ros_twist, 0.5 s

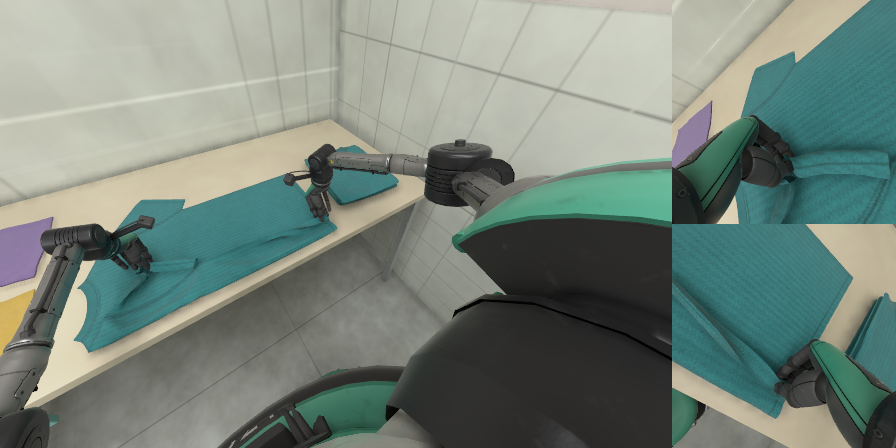R 535 -307 835, -48 -1 -88, 88 1 -48, 0, tips 15 41 124, 22 55 127, 3 52 125, -13 52 122, -28 53 110. L 650 187 833, -12 0 -99, -99 -1 12, 0, tips 15 -39 124, 22 -52 126, 4 -52 125, -13 -52 122, -28 -53 110. Base. Head -34 46. Camera 88 -46 1381, 54 -39 -74, -56 -83 3

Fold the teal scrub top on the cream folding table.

right_twist: {linear: {x: 0.000, y: 0.000, z: 0.000}, angular: {x: 0.00, y: 0.00, z: 0.00}}
right_gripper: {position: 0.036}
right_thumb: {thumb_x: -0.003, thumb_y: -0.049, thumb_z: 0.009}
right_index: {index_x: 0.001, index_y: 0.038, index_z: 0.002}
right_middle: {middle_x: 0.001, middle_y: 0.033, middle_z: 0.002}
right_ring: {ring_x: 0.002, ring_y: 0.023, ring_z: -0.003}
right_little: {little_x: 0.003, little_y: 0.026, little_z: -0.003}
left_twist: {linear: {x: 0.000, y: 0.000, z: 0.000}, angular: {x: 0.00, y: 0.00, z: 0.00}}
left_gripper: {position: 0.036}
left_thumb: {thumb_x: -0.003, thumb_y: 0.046, thumb_z: 0.009}
left_index: {index_x: 0.000, index_y: -0.038, index_z: 0.002}
left_middle: {middle_x: 0.000, middle_y: -0.031, middle_z: 0.002}
left_ring: {ring_x: 0.002, ring_y: -0.025, ring_z: -0.002}
left_little: {little_x: 0.002, little_y: -0.026, little_z: -0.002}
cmd_vel: {linear: {x: 0.000, y: 0.000}, angular: {z: 0.000}}
head: {pan: 0.00, tilt: 0.00}
